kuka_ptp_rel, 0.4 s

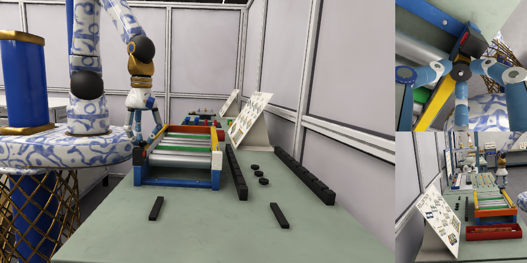R joints 61 5 27 136 -3 40 149, 302 -171 125, 0 0 -100, -100 2 0, 27, tips 0 -22 146, 18 11 147, -18 11 147. Torso joints 570. Base. Camera 487 -838 286, -3 98 -19, 100 4 4

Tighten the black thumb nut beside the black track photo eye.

PTP_REL {A1 9.14, A2 0.08, A3 9.35, A4 -0.02, A5 -1.05, A6 0.31, A7 -30.61}
GRIP(37.4)
SET_thumb({thumb_x 0.0, thumb_y -5.1, thumb_z 0.0})
SET_index({index_x 6.1, index_y 2.7, index_z 0.3})
SET_middle({middle_x -5.3, middle_y 3.6, middle_z 0.3})
